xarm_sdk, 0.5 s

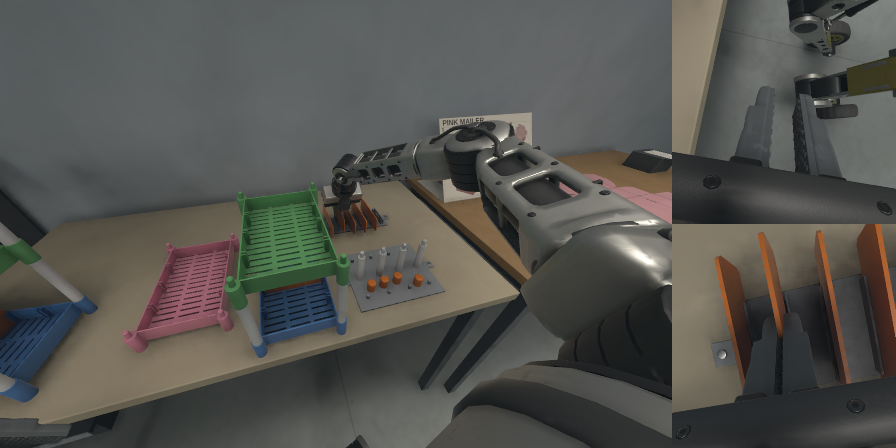R 647 -360 57, 45 -13 -88, -27 -96 0, 2. L 298 190 155, -15 -55 -82, -96 27 0, 16. Base. Head -30 37. Camera 115 -44 471, 69 -40 -61, -50 -86 0
right.set_servo_cartesian([647.5, -360.0, 57.4, 179.8, -28.2, -15.4])
right.set_gripper_position(15)
left.set_servo_cartesian([297.8, 189.9, 155.4, -179.8, -34.9, -105.6])
left.set_gripper_position(121)
base.move(0.0, 0.0, 0.0)
head.move(-30.2, 37.3)

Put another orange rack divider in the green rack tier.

right.set_servo_cartesian([641.9, -341.1, 153.2, 180.0, -28.1, -1.4])
right.set_gripper_position(0)
left.set_servo_cartesian([298.0, 190.0, 155.4, -179.8, -34.9, -105.6])
